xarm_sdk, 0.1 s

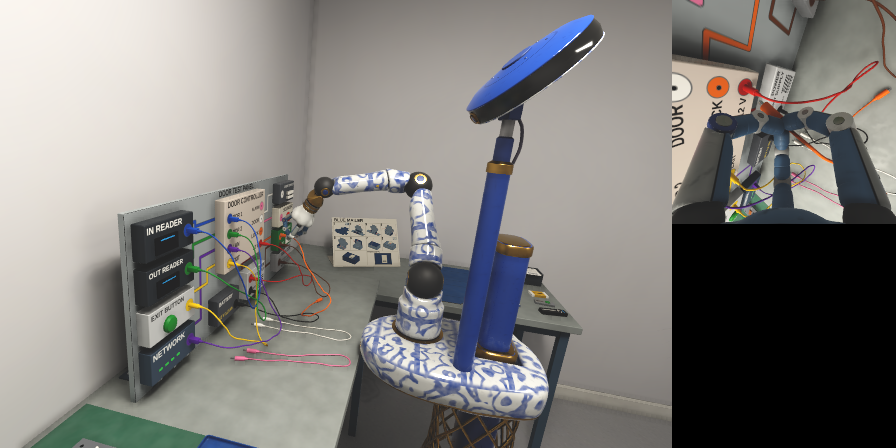R 567 -177 279, 54 -14 -83, -80 21 -56, 0, tips 0 -8 130, 8 1 134, -8 1 135. Base. Camera 137 1055 663, 19 -95 -24, -97 -22 8
arm.set_servo_cartesian([566.7, -176.8, 279.0, -146.1, 0.4, -104.7])
arm.set_gripper_position(2)
arm.move_thumb(0.0, -7.9, 130.3)
arm.move_index(8.4, 1.3, 134.4)
arm.move_middle(-8.1, 1.5, 134.6)
base.move(0.0, 0.0, 0.0)

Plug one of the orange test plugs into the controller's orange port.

arm.set_servo_cartesian([602.0, -177.4, 284.8, -145.6, 0.6, -92.7])
arm.set_gripper_position(75)
arm.move_thumb(0.0, 5.1, 120.3)
arm.move_index(-16.6, -9.7, 109.4)
arm.move_middle(16.9, -9.5, 109.6)
base.move(0.2, 0.0, 0.0)
